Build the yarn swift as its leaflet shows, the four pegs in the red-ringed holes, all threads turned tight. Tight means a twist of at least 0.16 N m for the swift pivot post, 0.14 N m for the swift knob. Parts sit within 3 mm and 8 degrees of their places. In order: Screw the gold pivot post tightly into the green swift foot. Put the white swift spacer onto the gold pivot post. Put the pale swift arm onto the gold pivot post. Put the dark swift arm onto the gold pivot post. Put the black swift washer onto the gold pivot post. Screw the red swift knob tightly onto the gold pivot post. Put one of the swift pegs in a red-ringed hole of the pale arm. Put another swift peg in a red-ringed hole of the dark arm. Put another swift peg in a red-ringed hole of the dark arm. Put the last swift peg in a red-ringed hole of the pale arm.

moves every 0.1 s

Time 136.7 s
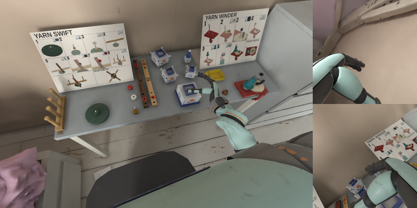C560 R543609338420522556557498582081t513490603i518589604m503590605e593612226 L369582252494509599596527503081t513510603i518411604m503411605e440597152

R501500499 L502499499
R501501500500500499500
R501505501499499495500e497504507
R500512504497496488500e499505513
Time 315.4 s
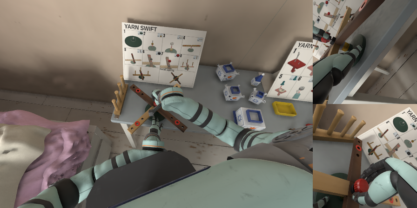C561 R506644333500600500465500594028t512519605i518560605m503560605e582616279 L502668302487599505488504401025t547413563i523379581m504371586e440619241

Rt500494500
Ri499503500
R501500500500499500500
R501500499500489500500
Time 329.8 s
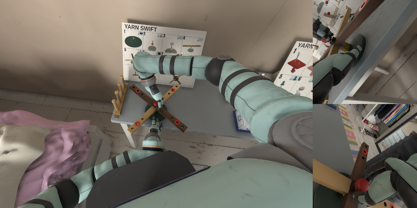C561 R506645334500600500552500414026t513521605i518560606m503559606e555579324 L502668302487599505488504401025t547413563i523379581m504371585e440619241

Rt501513496i500486496m500495498 Lm503515513
Rt502519494i499482495m501491498
R502499500500501500500t502519494i499484495
R501499500500510500500 Lm503515513
R501499499500523500500m500493497
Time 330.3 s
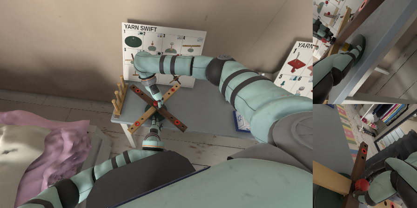C561 R506645334500600500546500411023t513523604i518557605m504558606e556579324 L502668302487599505488504401025t547413563i523379581m504371586e440619241

R501499499500537500500m500492497
R501499499501548501500t501516495i499487496m500493497 Lm503515514
R502499499501553501500t501518495i499486496
R502499499500554500500t501519494i499485496
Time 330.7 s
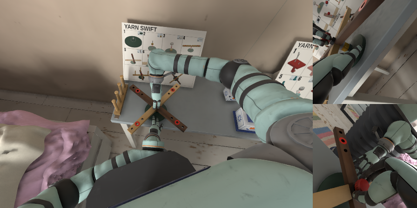C561 R507645334501600501480501402023t513522604i519557605m503558605e569582321 L502668302487599505488504401025t547413563i523379581m503371586e440619241

R501499499499554501500t502519494 Lm503515513
R501500500500554501500
R501500500500554501500
R501500500501555501500
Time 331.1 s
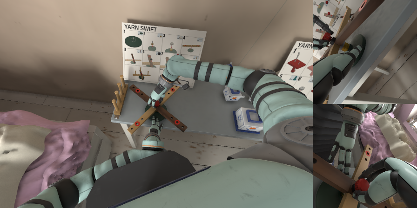C561 R506645333501600500414501448022t513523604i519557606m503558605e588584314 L502668302487599505488504401025t547413563i523379581m504371586e440619241

R501500500501555500500
R501500500500554501500
R501500499500553501500e509521479
R501500499501553501500
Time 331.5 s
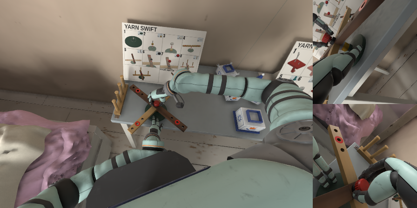C561 R506645333502600499404502528022t513523604i519556606m503558605e598587305 L502668302487599505488504401025t547413563i523379581m504371586e440619242

R501500500502554501500
R501500501502554501500
R501500501501545500500
R502499501501533499500t501516495i498489496m500494498
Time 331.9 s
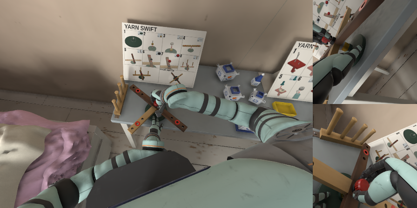C561 R506645333499600499451501587022t514522604i519556606m503558605e591605292 L502668302487599505488504401025t547413563i523379581m504371586e440619242

R502499500501518499500t500506499i499496499m500498500
R502500500t499500500i500501500m500501500
Rt500499500m500502500
Rt500499500i500501500m500502500
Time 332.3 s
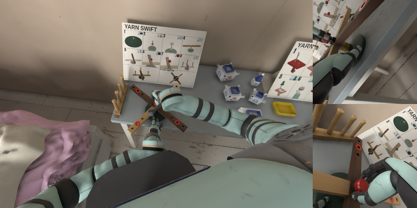C561 R506645333500600500466500594025t513520605i519558606m503558605e587609289 L502668302487599505488504401025t547413563i523379581m504371586e440619242

R501500499500499500500t500499500i500502500m500503500
Rt499496500i500506500m500505500
Rt499494499i499507499m500505500
Ri499504499m500503500
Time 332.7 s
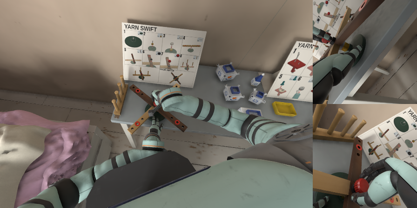C561 R506645333500600500465500594035t513516605i519564606m503564605e587609289 L502668302487599505488504401025t547413563i523379581m504371586e440619241

Rt499497500
R502500500500496500500t500499500i499500500 Lm503514513
R502499500500485500500
R502499500500472500500
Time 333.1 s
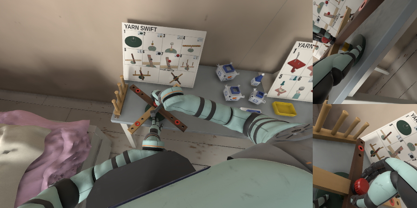C561 R506645333501600500455500589039t513514604i518565605m503565605e590606291 L502668302487599505488504401025t547413563i523379581m504371585e440619241

R502500500500458500500
R502500499499449501500
R503499500498446501500 Lm503515514
R503499502499446501500
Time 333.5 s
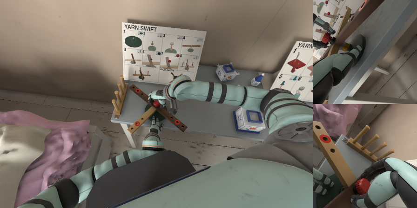C561 R506646333502600500411501546039t513514604i518565605m503565605e598588304 L502668302487599505488504401025t547413563i523379581m504371585e440619241

R503498503499447501500e483472531
R502497503499447501500 Lm503514513
R500498501499446501500
R500498501499446501500
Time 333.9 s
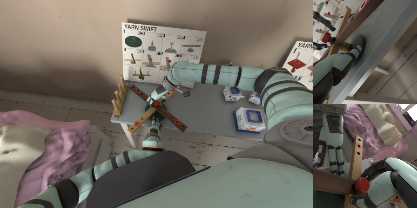C561 R507645334501600501406502467039t513514604i518565605m503565605e590580314 L502668302487599505488504401025t547413563i523379581m504371586e440619241

R501498500499446501500 Lm503514512
R500499500499446500500
R500499500499445499500
R500499500500445499500 Lm503514513
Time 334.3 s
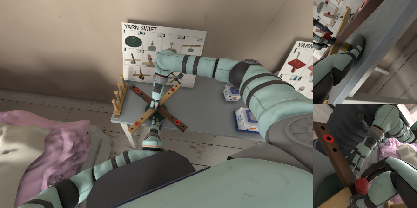C561 R507645334499600500471500404039t513514604i518565605m503565605e572580321 L502668302487599505488504401025t547413563i523379581m504371585e440619241

R500499500500446499500
R500499500500450499500
R500499500500461500500t500505500i500497500m500498500
R501499500501473500500t500501500i500499500m500499500
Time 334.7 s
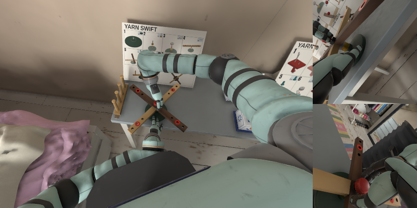C561 R506645334499600499536500407038t513514604i518565605m503565605e557578324 L502668302487599505488504401025t547413563i523379581m504371585e440619241

R502499499501487499500t500503500i500498500m500499500
Rt500510498i500493499m500496499
Rt500501500i500499500m500499500 Lm503515513
Rt500506500i500496500m500497500
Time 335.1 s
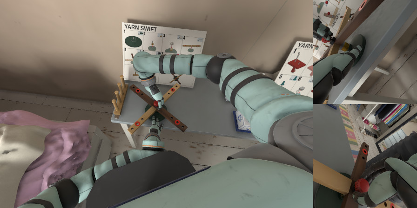C561 R506645334500600500552500415028t513520604i518561605m503562605e555578324 L502668302487599505488504401025t547413563i523379581m504371586e440619241

Rt501510498i500493499m500496499
R501500500500504500500t501517495i500488497m500494498
R501500499500515500500t501510497i500492498m500496499
R502499499500528500500t501510497i499491498m501495499
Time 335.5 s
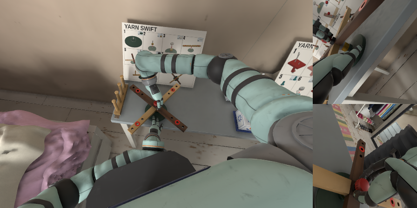C561 R506645334501600500543500410023t513523603i518559605m503560604e556578324 L502668302487599505488504401025t547413563i523379581m504371586e440619241

R502499499500542501500
R502500498500551501500t501512497i499490498
R502500498500553501500t501513496i499489497m500495499
R502499499500553501500t501516496i499488497m500494499 Lm503514513
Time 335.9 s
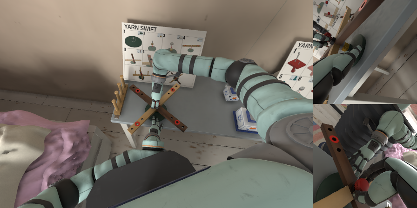C561 R506645334500600500472501404023t513523604i518558605m504559605e571580321 L502668302487599505488504401025t547413563i523379581m504371586e440619241

R501499499500553500500t501517495e537503488
R501500499500554500500
R501500499500554501500
R501501500501554501500
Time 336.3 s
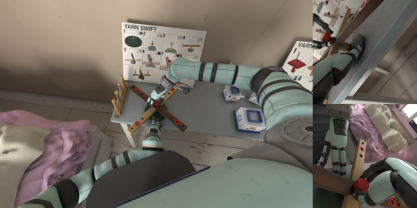C561 R506645334502600500406502466023t513523604i518558605m503558605e590581315 L502668302487599505488504401025t547413563i523379581m504371585e440619241

R501501500501553501500
R501501499500553501500 Lm503515514
R500501498500553501500e506529478
R500500499501553501500
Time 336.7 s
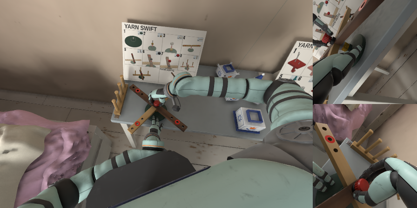C561 R506645333501600499411501545022t513523604i518558605m503558605e598585306 L502668302487599505488504401025t547413563i523379581m504371585e440619241

R500500501501554500500
R500500501501551500500
R501500501502541500500 Lm503514513
R501500501501527499500t501511497i499493498m500497499
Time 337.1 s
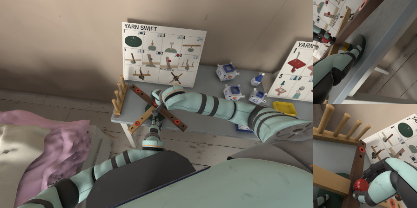C561 R506645333499600500459500591023t513522604i518557605m503558605e591603295 L502668302487599505488504401025t547413563i523379581m504371585e440619241

Rt500502500i500499500m500499500
R502500500501502499500t500499500i500501500m500501500
R502500500t500499500i500502500m500502500 Lm503514513
Rt500499500i500502500m500503500
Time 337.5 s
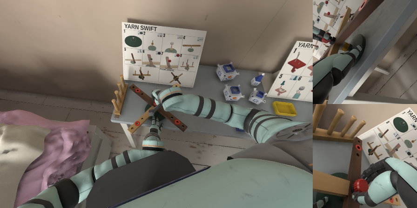C561 R506645333500600500465500594027t513520604i518559605m503559605e589606293 L502668302487599505488504401025t547413563i523379581m504371585e440619241

Rt500499500i500503500m500503500
Rt500494500i500505500m500505500 Lm503514512
Rt499494500
Lm502515512
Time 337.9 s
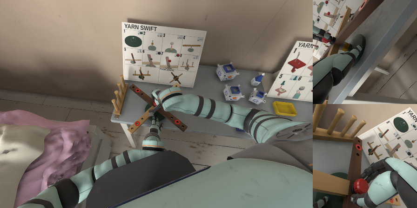C561 R506645333500600500465500593036t513516604i518564605m503564605e589606293 L502668302487599505488504401025t547413563i523379581m504371585e440619241

R501500499500496500500t500498500
R501500499500485500500 Lm502515513
R502500500500472500500 Lm503516513
R502500500499458500500 Lm503515514
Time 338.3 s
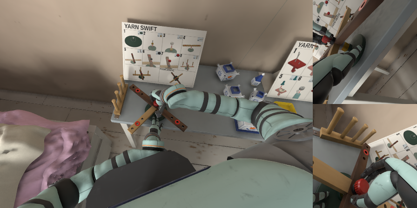C561 R506645333501600500444500583038t513514604i518565605m503565605e593600296 L502668302487599505488504401025t547413563i523379581m504371585e440619241

R502500499499449500500
R503500499499446501500
R503499501498446501500
R503498503499447500500 Lm502514513
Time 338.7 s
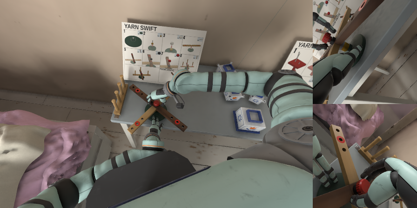C561 R506646333501600500401501516038t513514604i518565605m503565605e597580310 L502668302487599505488504401025t547413563i523379581m504371585e440619241

R503498503499448501500
R501498501498446501500
R500498501499445501500
R500498500499445501500 Lm503515514
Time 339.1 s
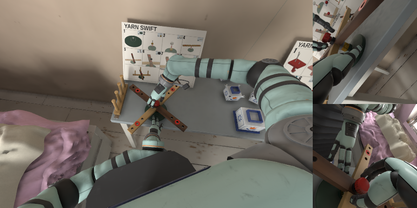C561 R506645334500600501427501431038t513514604i518565605m503565605e586577318 L502668302487599505488504401025t547413563i523379581m503371585e440619241

R501498500499446500500
R501499500499446500500
R500499500500446500500
R500499500500446499500
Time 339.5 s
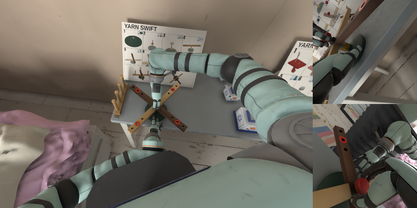C561 R506645334499600500501500400038t513514604i518565605m503565605e567577323 L502668301487599505488504401025t547413563i523379581m504371586e440619241

R501499500500450499500t500501500
R501499500500460499500t500508499i499496499m500498499
R501499499501473499500t500501500i499500500m501500500 Lm503515513
R501500499501487499500t500508499i500495500m500497500
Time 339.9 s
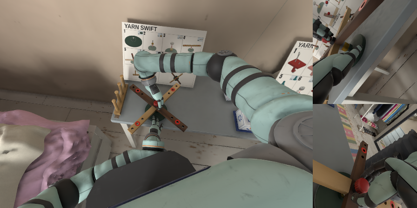C561 R506645334500600500551500414034t513517604i517563605m504564605e556576325 L502668302487599505488504401025t547413563i523379581m504371586e440619241

Rt500499501i500500501m500500501
Rt500503500i500498500m500499500
Rt500508498i500494499m500497499
R501499499t501516496i500489498m500494499
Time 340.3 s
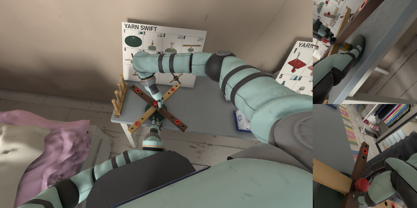C561 R506645334501600500552500415025t513523604i518560605m504561605e555576325 L502668302487599505488504401025t547413563i523379581m504371586e440619241

Rt501518495i500488497m500493499
Ri499488497
R502499499500504501500t501517495i499487496m500493498
R502499499500515501500
R502499499500528500500
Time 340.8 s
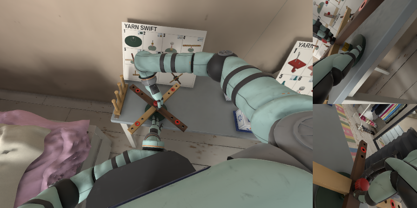C561 R506645334500600500543500410023t513524604i518559605m503560605e557576325 L502668301487599505488504401025t547413563i523379581m504371586e440619241

R502499498500540500500t501513496i499490498m500495499
R501499498500548500500t501511497i499491498
R501500498500550501500t501512497m501496499
R502500498500550501500e534503492
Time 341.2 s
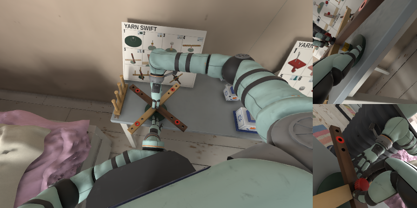C561 R506645334501600501475501403023t513523604i518559605m503559605e570578322 L502668301487599505488504401025t547413563i523379581m504371586e440619241

R501500499500550501500 Lm503514513
R501500499500550501500t501515496i500491498m500496499
R501500499500550501500
R501500499500550501500
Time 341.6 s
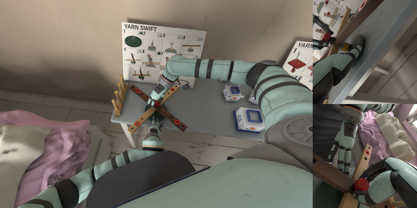C561 R506645334501600500420501441023t513523604i518558605m504559605e588578317 L502668302487599505488504401025t547413563i523379581m504371585e440619241

R501500500500551501500t502517494i499489497m500495498
R500501499500551501500t502519494i498488497m500494498
R500501498500550501500
R499500499500550501500t502518494 Lm503515513
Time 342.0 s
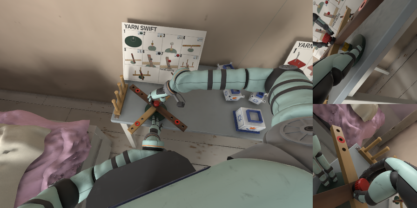C561 R506645333501600499403501524022t512524604i518558605m503559605e597578311 L502668302487599505488504401025t547413563i523379581m504371585e440619241

R499500500501551501500
R500500501502548500500
R500500501501538500500 Lm503515513
R501500501501526500500t502512497i500493498m500497499
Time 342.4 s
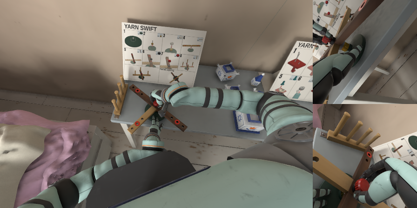C561 R506645333499600499440501580023t512523604i518557605m503559605e595595301 L502668302487599505488504401025t547413563i523379581m504371585e440619241

R501500501501512499500t501502500i500499500m500499500
Rt501500500i500501500m500501500
Rt502499500i499502500m500502500
Rt502499500i499503500m500503500
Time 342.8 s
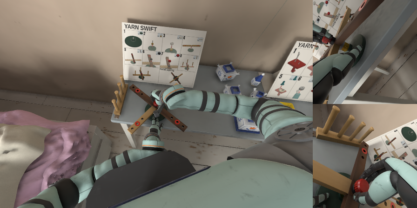C561 R506645333500600500449500586026t511521605i518559605m503559605e593598299 L502668302487599505488504401025t547413563i523379581m504371586e440619241

Rt501499500i499503500m500503500
Rt501494500i500505500m500505500
Rt501493500m500503500
Rt501495500
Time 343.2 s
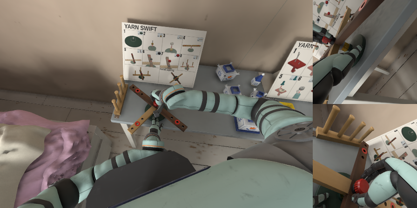C561 R506645333500600500449500586036t512516605i517564605m503565605e593598299 L502668302487599505488504401025t547413563i523379581m504371586e440619241

R502500500500498500500
R502499500500487500500
R502499499500475500500
R502500499500463500500
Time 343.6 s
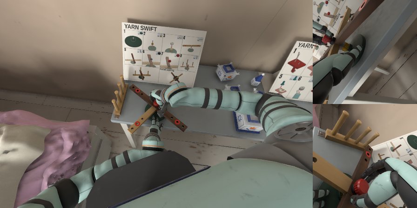C561 R506645333501600500433500574039t513514605i517565605m503565605e596593302 L502668302487599505488504401025t547413563i523379581m504371586e440619241

R502500499499454501500
R503500500499451501500
R503499502499452501500
R503498503499453500500e479477524
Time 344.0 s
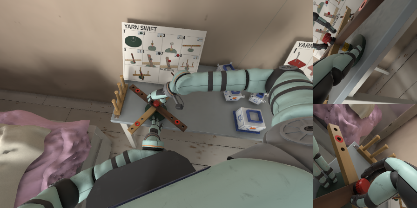C561 R506646333501600500402501520039t513514605i517565605m503565605e596575313 L502668302487599505488504401025t547413563i523379581m504371586e440619241

R502498503500452500500
R501498501499450501500 Lm503514513
R501498500498449501500
R501498500499450501500
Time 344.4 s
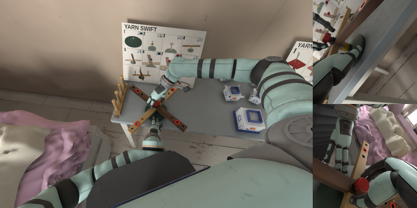C561 R507646334500600501420501440039t513514605i517565605m503565605e586576319 L502668302487599505488504401025t547413563i523379581m504371585e440619241

R500499500499450500500
R500500500500450499500 Lm503515514
R501499500500450499500
R501499499500450499500
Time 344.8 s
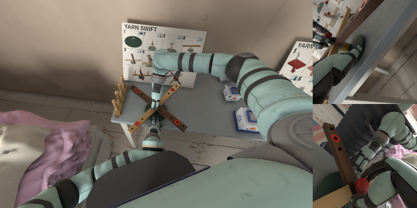C561 R507645334499600500484500401039t513514605i517565605m503565605e568576324 L502668302487599505488504401025t547413563i523379581m504371586e440619241

R501499499500451499500t500503500i500497500m501498500 Lm503514513
R500499500500459500500t500508499i500496500
R500499500500470500500t500502500i500498500
R502499499500483499500t500507499i500496499m500498500
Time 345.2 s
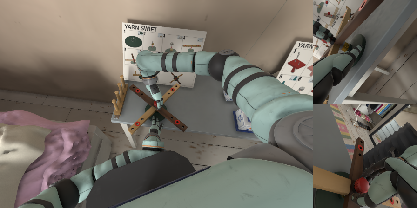C561 R506645334499600500544500410032t513518604i517562605m504563605e556576325 L502668302487599505488504401025t547413563i523379581m504371586e440619241

R502499499t500498500i501500500m500499500
Ri500501500
Rt500500501m500498500 Lm503513512
Rt500504500m500496500
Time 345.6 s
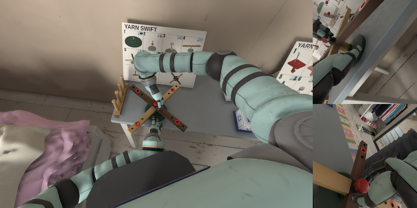C561 R506645334500600500548500412031t513518605i518562605m504561605e555575325 L502668302487599505488504401025t547413563i523379581m504371586e440619241

Rm500496500
Rt500505500m500498500
Rm500501500
Rt500504499i500497499m500498499
Rt501512497i500492499m500495499
Rt502520493i500487497m500491497
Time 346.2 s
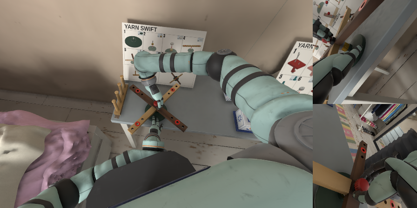C561 R506645334500600500548500412024t513523604i518560605m504559605e555575325 L502668302487599505488504401025t547413563i523379581m504371585e440619241

Rt502518494i500489498m500492498
Rm500492498 Lm504514512
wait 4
Lm503514513
R502499499
hold
hold
R503500499501521500500e504499501
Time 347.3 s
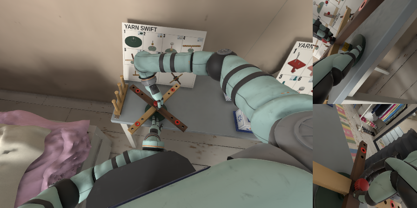C561 R506645334500600500544500410023t512523604i518559605m503558605e555575325 L502668302487599505488504401025t547413563i523379581m504371585e440619241

R503500499501539500500
R502499499500528501500t504520493i499489497m500492497
R501499499499510501500t506523492i499488497m500490497
Rt507525491i499487496m500488496
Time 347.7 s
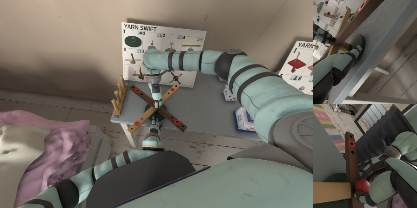C561 R507645334500600500512500401022t510523604i518557605m504559605e561575325 L502668302487599505488504401025t547413563i522379581m503371585e440619241

hold
R500499499501502500500
R501499499501510500500i498487496
R501499499500517500500 Li500501501
